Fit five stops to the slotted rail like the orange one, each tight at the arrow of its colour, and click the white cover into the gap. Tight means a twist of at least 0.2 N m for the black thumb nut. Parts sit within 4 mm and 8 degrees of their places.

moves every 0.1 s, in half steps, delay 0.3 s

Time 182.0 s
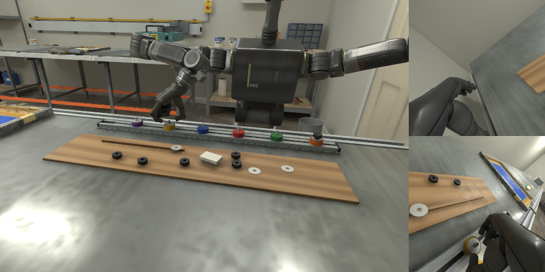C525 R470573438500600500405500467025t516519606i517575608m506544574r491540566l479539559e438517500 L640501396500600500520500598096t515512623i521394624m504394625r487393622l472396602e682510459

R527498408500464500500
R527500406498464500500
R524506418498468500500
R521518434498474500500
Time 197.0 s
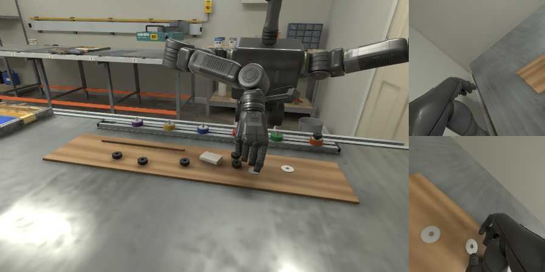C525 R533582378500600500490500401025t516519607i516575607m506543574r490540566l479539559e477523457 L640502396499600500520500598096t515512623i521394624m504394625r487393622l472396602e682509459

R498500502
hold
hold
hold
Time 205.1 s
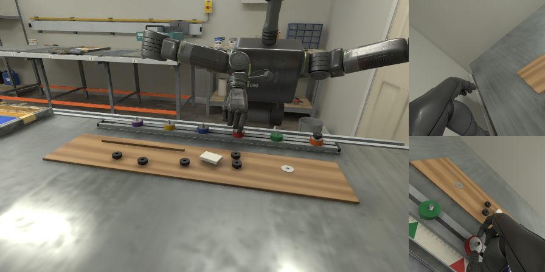C525 R529578426500600500490500401019t516523607i517569609m506545565r490542557l478541552e456517473 L640501396499600500520500598096t515512623i521394624m504394625r487393622l472396602e682510459

Rr500500503l500500503
Rr500500502
Rm500500501l500500502
Rr500500502
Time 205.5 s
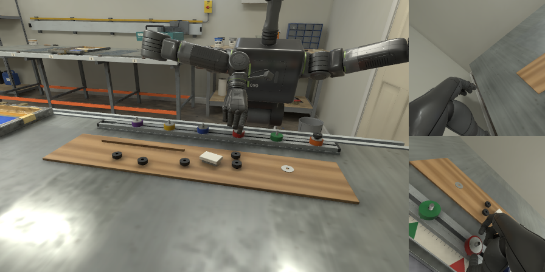C525 R529578426500600500490500401026t516518607i517575608m506544572r490541563l479540557e456517473 L640501396499600500520500598096t515512623i521394624m504394625r487393622l472396602e682510459

Rr500499501l500500501
Rr500499501
R500484502
R500460500
R511448483
R527452454502498500500
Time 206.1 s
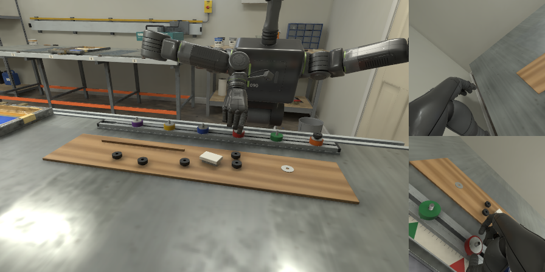C525 R529578426500600500490500401026t516518606i517575608m506544574r490540565l478539559e456516474 L640501396499600500520500598096t515512623i521394624m504394625r487393622l472396602e682510459

R543468429502496500500
R552484414500494500500
R553494410
R555498408498494498500
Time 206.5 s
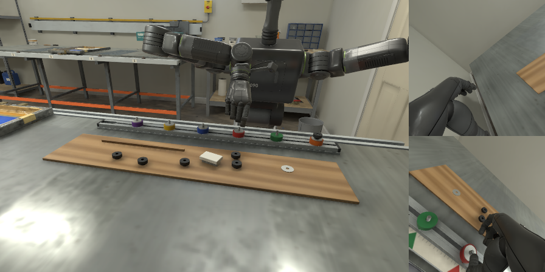C525 R533569420500600500491500400026t516518606i517575608m506544574r490540566l478539559e461512470 L640501396500600500520500598096t515512623i521394624m504394625r487393622l472396602e682510459

R555498408498494498500e571506456
R555498408498494498500
R551502412498496500500
R546514422498496500500
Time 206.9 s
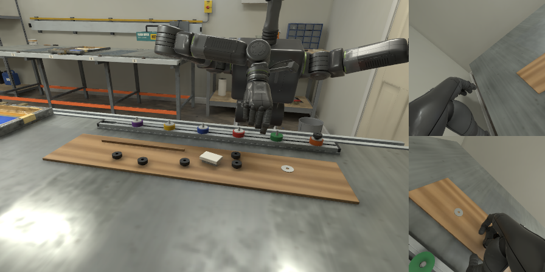C525 R544568401500600501494501400026t516518606i517575608m506544574r490540566l478539559e475513460 L640502396500600500520500598096t515512623i521394624m504394625r487393622l472396602e682510459

R534524443
R516532471
R503524492
R498512500
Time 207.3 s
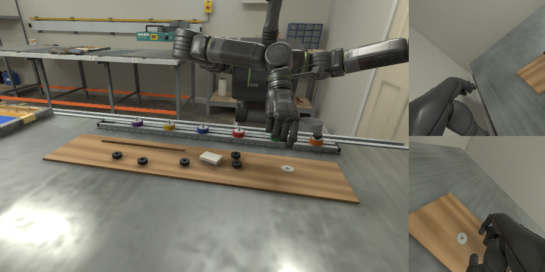C525 R554570384500600501498501400026t516518606i517575608m506544574r490540566l478539559e490517453 L640502396500600500520500598096t515512623i521394624m504394625r487393622l472396602e682509459

hold
hold
hold
R498514502
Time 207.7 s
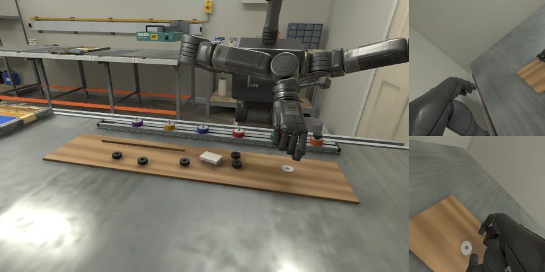C525 R556574382500600500498500400026t516518606i517575608m506544574r490540566l478539559e491519452 L640501396500600500520500598096t515512623i521394624m504394625r487393622l472396602e682509459

R498530502
R498540502
R500538502
R500532502
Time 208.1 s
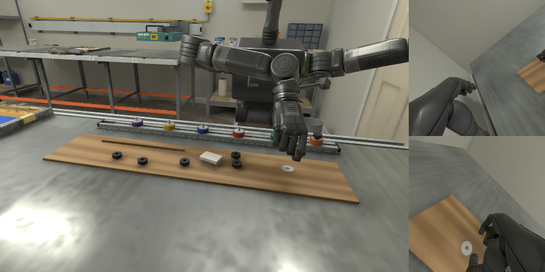C525 R556576382500600500498500400026t516518606i517575608m506544574r490540566l478539559e491520452 L640501396499600500520500598096t515512623i521394624m504394625r487393622l472396602e682509459

R500526504
R498514502
hold
R498498502
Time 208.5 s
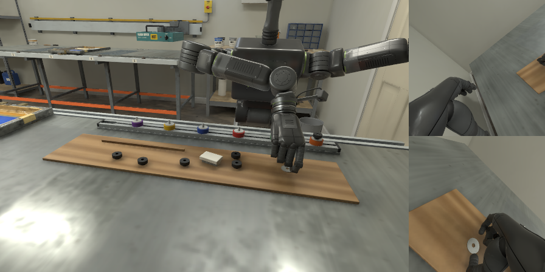C525 R556584381500600500498500400026t516518606i517575608m506544574r490540566l478539559e491524451 L640501396499600500520500598096t515512623i521394624m504394625r487393622l472396602e682509459

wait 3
R498498502
R498500502
R498502502
hold
hold
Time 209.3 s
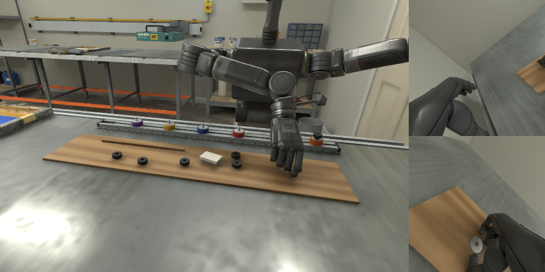C525 R556586381500600500498500400026t516518606i517575608m506544574r490540566l478539559e491525451 L640501396499600500520500598096t515512623i521394624m504394625r487393622l472396602e682509459

Rt501502500i500497500
Rt501504500i500495500
Rt501504500
Rt500503500i500496501
Rt500502500i500496501
Ri500496501
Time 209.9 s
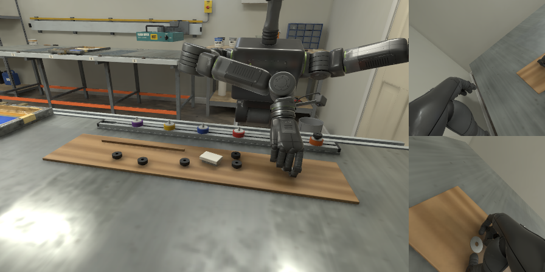C525 R556586381500600500498500400022t517521606i517572607m506544574r490540566l478539559e491525451 L640502396499600500520500598096t515512623i521394624m504394625r487393622l472396602e682509459

Rt501503500i501495500
Rt501503500i501495500
Rt501504500i501495500
Rt500501500i500499500
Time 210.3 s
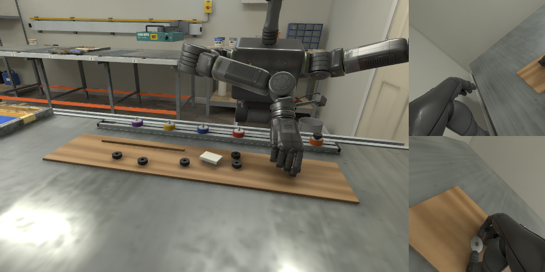C525 R556586381500600500498500400017t517523606i517568607m506544574r490540566l478539559e491525451 L640501396499600500520500598096t515512623i521394624m504394625r487393622l472396602e682509459

Rt500503498i500496498m500500498r500500499l501500499
Rt500506497i501494497m500500497r500500497l501500497
Rt500507497i501493497m500500497
Rm500500497r500500497
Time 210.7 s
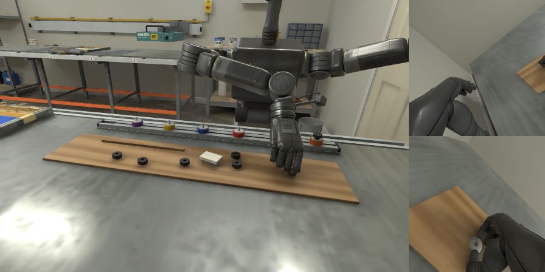C525 R556586381500600500498500400014t517525607i518566607m506544573r490540565l479539559e491525451 L640501396499600500520500598096t515512623i521394624m504394625r487393622l472396602e682509459

Rm500500497r500500497l500500498
Rm500500497l500500498
Rm500500497r500500497l500501498
Rm500500497r500500497l501501498
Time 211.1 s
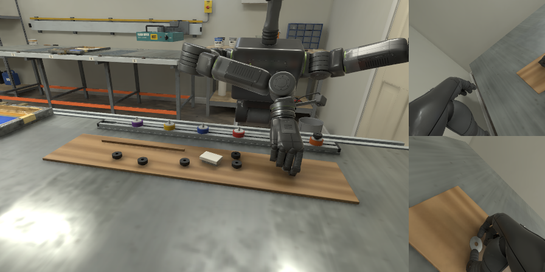C525 R556586382500600500498500400014t518526607i517566607m506544570r490540562l479539556e491525451 L640501396499600500520500598096t515512623i521394624m504394625r487393622l472396602e682509459

hold
Rm500500497r499501498l500501498
hold
hold
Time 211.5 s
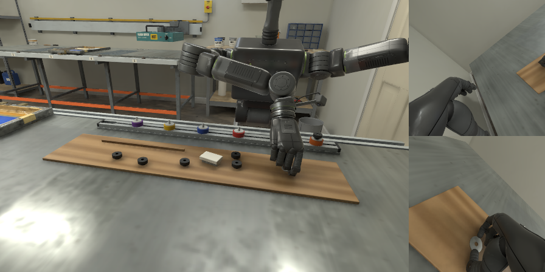C525 R556586382500600500498500400014t518526607i517566607m506544566r491540558l479540553e491525451 L640501396499600500520500598096t515512623i521394624m504394625r487393622l472396602e682509459

Rm500501499r500501499l500501499
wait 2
R498484502r500501499l500500499
R498466502
R500452502
R500450502
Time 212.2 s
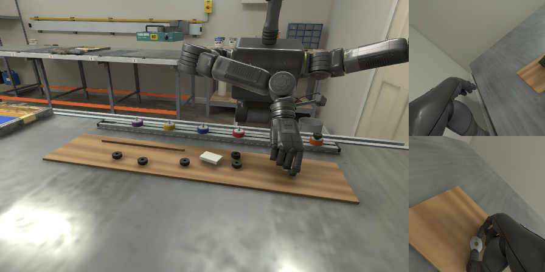C525 R556586382500600500498500400014t518526607i517566607m506545563r490542557l478542551e491525451 L640501396499600500520500598096t515512623i521394624m504394625r487393622l472396602e682509459

R498450504
R497450508
R498452528
R496460554
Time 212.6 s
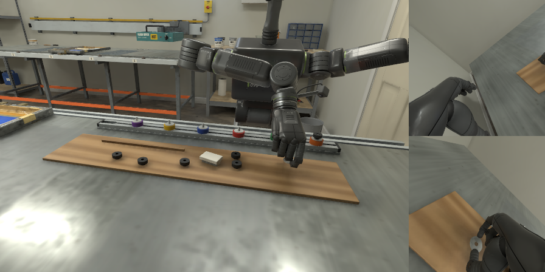C525 R556577382500600500498500400014t518526607i517566608m506545563r490542556l478542551e491520452 L640501396499600500520500598096t515512623i521394624m504394625r487393622l472396602e682509459

R496474581
R496488601
R496498609500498500500
R496500611
